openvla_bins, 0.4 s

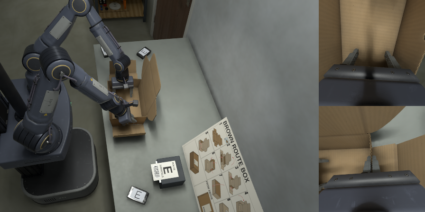R -129 71 1276, 39 41 82, 19 84 -51, 3. L -202 -58 1399, -8 69 72, -97 10 -20, 79. Base. Camera 1177, 12 -54 -84

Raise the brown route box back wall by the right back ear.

122 132 133 128 128 128 10 128 128 128 128 128 128 185 128 128 128
